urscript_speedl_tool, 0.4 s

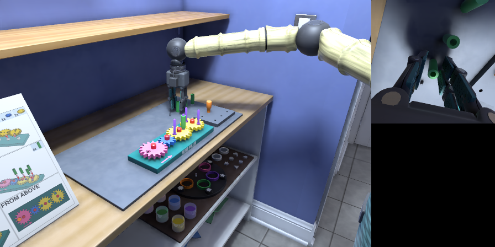R -31 449 1063, 0 100 0, 91 0 -41, 31. Base. Camera 491, 0 45 89, 100 0 0

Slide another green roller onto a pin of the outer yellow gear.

speedl(in_tool([0.000, 0.002, -0.001, 0.00, 0.00, 0.00]), a=5)
rq_move(255)
set_base([0.000, 0.000, 0.000])
